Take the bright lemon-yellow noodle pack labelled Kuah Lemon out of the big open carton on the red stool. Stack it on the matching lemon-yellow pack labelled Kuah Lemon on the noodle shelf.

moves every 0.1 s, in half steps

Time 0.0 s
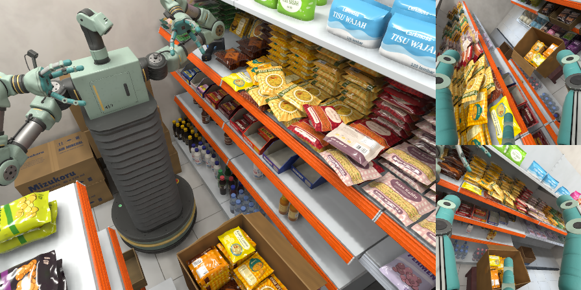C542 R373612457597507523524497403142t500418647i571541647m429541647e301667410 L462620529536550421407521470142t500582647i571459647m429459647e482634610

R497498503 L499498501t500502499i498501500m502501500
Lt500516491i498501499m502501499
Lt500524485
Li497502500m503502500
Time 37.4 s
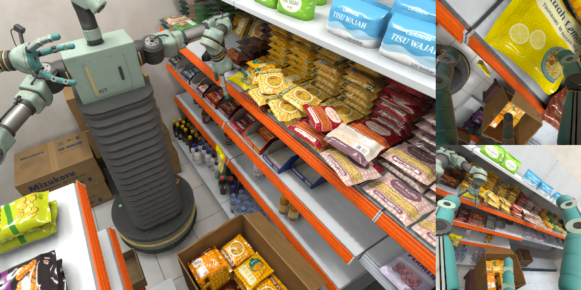C542 R373592457597507523524497403142t500418647i571541647m429541647e300647410 L499671539528594519591468527142t500582647i571459646m429459646e495623596

hold
hold
hold
hold
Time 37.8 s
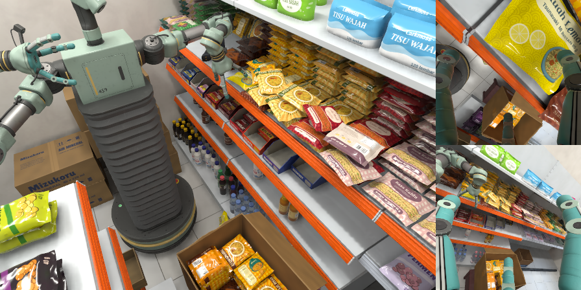C542 R373592457597507523524497403142t500418647i571541647m429541647e300647410 L499671539528594519591468527142t500582647i571459646m429459646e495623596

hold
hold
hold
hold
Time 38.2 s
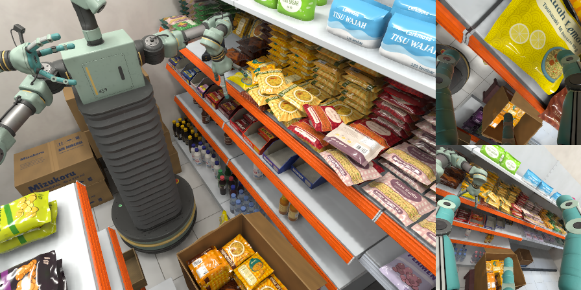C542 R373592457597507523524497403142t500418647i571541647m429541647e300647410 L499671539528594519591468527142t500582647i571459646m429459646e495623596

hold
hold
hold
hold
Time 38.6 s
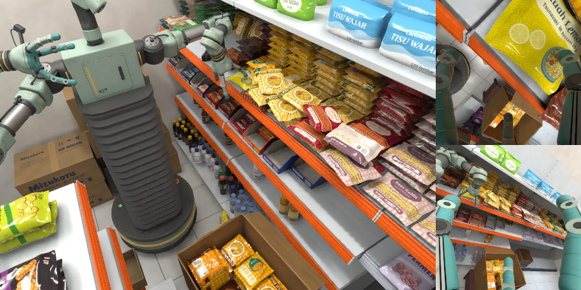C542 R373592457597507523524497403142t500418647i571541647m429541647e300647410 L499671539528594519591468527142t500582647i571459646m429459646e495623596

L499502507499500504500
L500506511500498508500
L499512513497494511500
L494514508496492513500
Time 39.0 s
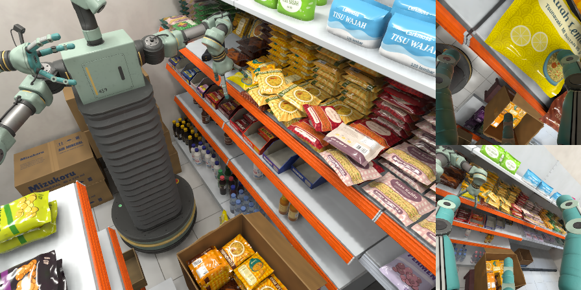C542 R373592457597507523524497403142t500418647i571541647m429541647e300647410 L499672540524595519592471528142t500582647i571459646m429459646e494623598

L487510501496492513500
L480504494496494513500
L473496490497494511500t500499500
L469492489497496511500
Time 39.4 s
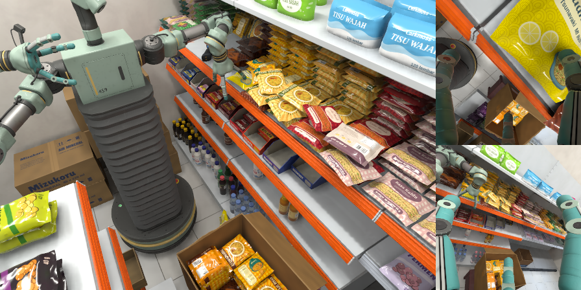C542 R373592457597507523524497403142t500418647i571541647m429541647e300647410 L497674539517597518592478532142t500584646i571459646m429459646e493623598

L468490487497496511500t500497501
L469490489497496511500
L470486490499496510500t500496501
L475482491500496508500
